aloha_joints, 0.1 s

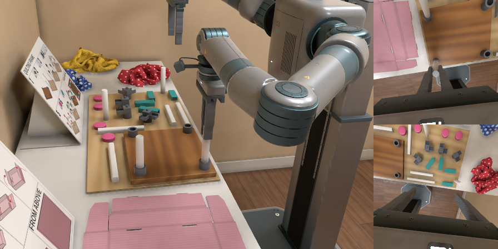R joints 119 61 -95 129 -66 97 -111, 430 -298 296, 0 0 -100, 0 -100 0, 128. L joints 84 47 -79 136 92 -98 87, 431 198 144, 0 0 -100, -3 -100 0, 20. Torso joints 692. Base. Camera 714 1100 640, -21 -87 -45, -97 22 4
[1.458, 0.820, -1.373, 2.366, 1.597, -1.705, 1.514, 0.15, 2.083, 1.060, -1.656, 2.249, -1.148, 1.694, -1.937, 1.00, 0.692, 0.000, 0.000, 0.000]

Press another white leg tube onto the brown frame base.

[1.445, 0.821, -1.380, 2.367, 1.579, -1.699, 1.512, 0.00, 2.083, 1.060, -1.656, 2.249, -1.148, 1.694, -1.937, 1.00, 0.692, 0.000, 0.000, 0.000]
